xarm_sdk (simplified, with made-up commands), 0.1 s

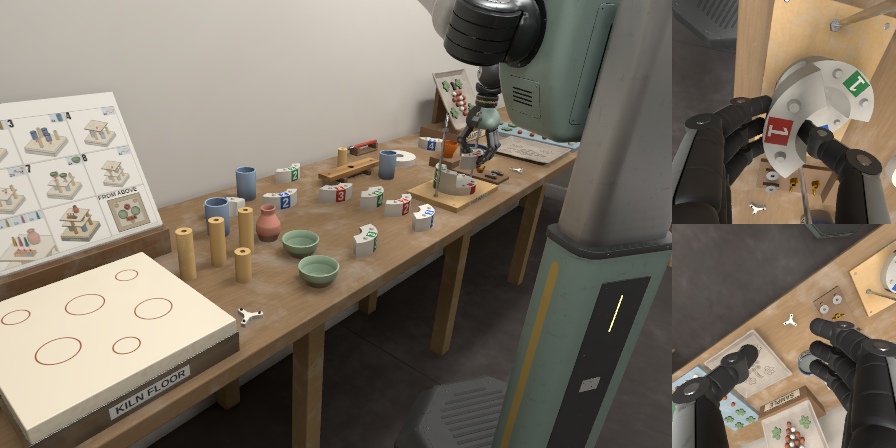R 501 -370 352, 0 0 -100, 0 100 0, 49, tips 0 -35 144, 23 33 146, 0 33 146, -23 33 146. L 423 -48 129, 0 2 -100, 79 61 2, 26, tips 0 21 144, 23 -19 146, 0 -23 146, -23 -20 145. Base. Camera -717 753 536, 85 -29 -44, -30 -95 5
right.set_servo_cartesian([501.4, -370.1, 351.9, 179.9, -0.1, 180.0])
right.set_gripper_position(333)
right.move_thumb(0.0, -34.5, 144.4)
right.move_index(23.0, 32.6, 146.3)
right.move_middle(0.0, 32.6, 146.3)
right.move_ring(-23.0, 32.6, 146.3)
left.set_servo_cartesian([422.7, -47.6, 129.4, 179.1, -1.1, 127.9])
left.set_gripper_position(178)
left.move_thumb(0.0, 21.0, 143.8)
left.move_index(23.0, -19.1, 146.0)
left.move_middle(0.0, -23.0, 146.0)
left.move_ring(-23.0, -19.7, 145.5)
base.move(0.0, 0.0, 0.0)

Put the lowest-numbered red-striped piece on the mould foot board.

right.set_servo_cartesian([501.4, -370.1, 351.9, 179.8, -0.1, 180.0])
right.set_gripper_position(340)
right.move_thumb(0.0, -35.0, 144.5)
right.move_index(23.0, 33.4, 146.4)
right.move_middle(0.0, 33.4, 146.4)
right.move_ring(-23.0, 33.4, 146.4)
left.set_servo_cartesian([422.7, -47.6, 125.6, 179.1, -1.1, 127.9])
left.set_gripper_position(77)
left.move_thumb(0.0, 0.0, 134.8)
left.move_index(23.0, -8.2, 142.8)
left.move_middle(0.0, -6.5, 140.3)
left.move_ring(-23.0, -9.1, 141.7)
base.move(0.0, -0.1, 0.0)
